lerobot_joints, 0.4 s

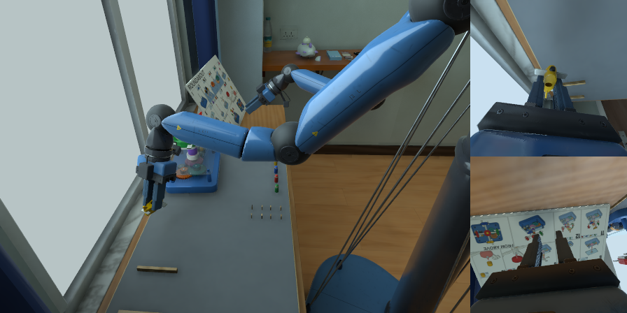R joints 13 11 89 32 -63 -44, 647 -237 968, 67 33 -66, -44 90 0, 30. L joints 12 32 70 -22 -95 70, 616 416 977, 3 39 -92, -100 7 0, 22. Torso joints 778. Base. Camera 132 819 1502, 41 -73 -55, -88 -47 -4
{"right_j1.pos": 12.9, "right_j2.pos": 11.4, "right_j3.pos": 89.0, "right_j4.pos": 32.3, "right_j5.pos": -62.9, "right_j6.pos": -44.4, "right_grip.pos": 31, "left_j1.pos": 12.1, "left_j2.pos": 31.9, "left_j3.pos": 70.0, "left_j4.pos": -22.0, "left_j5.pos": -94.7, "left_j6.pos": 70.4, "left_grip.pos": 23, "t1.pos": 778.3, "forward.pos": 0.0, "left.pos": 0.0, "turn_left.pos": 0.0}

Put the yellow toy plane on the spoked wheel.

{"right_j1.pos": 12.9, "right_j2.pos": 11.4, "right_j3.pos": 89.0, "right_j4.pos": 32.3, "right_j5.pos": -62.9, "right_j6.pos": -44.4, "right_grip.pos": 32, "left_j1.pos": 11.5, "left_j2.pos": 30.0, "left_j3.pos": 78.0, "left_j4.pos": -18.6, "left_j5.pos": -95.0, "left_j6.pos": 52.8, "left_grip.pos": 0, "t1.pos": 778.2, "forward.pos": 0.0, "left.pos": -0.2, "turn_left.pos": 0.0}
